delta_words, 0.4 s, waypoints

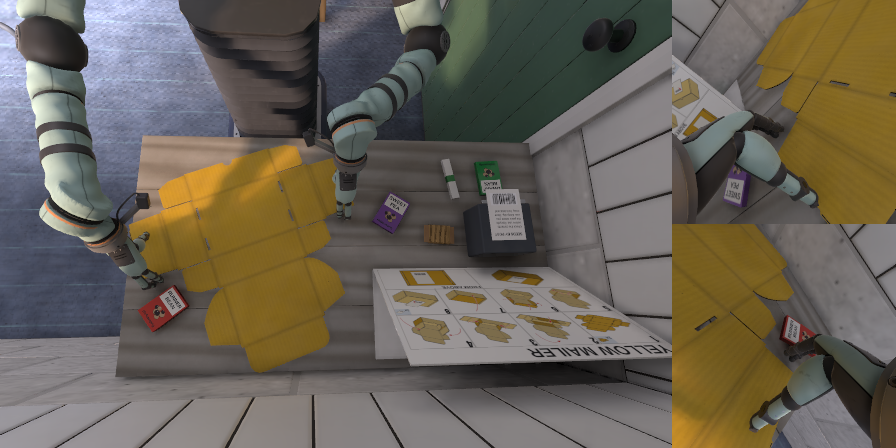R -337 715 70, -5 98 17, 27 18 -95, 81, tips 13 -10 103, 18 89 104, 3 90 105. L 62 715 220, -2 98 18, -10 -18 98, 81, tips 13 10 103, 18 -89 104, 3 -89 105. Base. Camera 1500, 7 98 20, 100 -7 0

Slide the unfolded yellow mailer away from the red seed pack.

R left 5 down 9 away 42 tipaway 0t500500500 L right 2 down 10 away 17 cw 4t500500500 B500500500
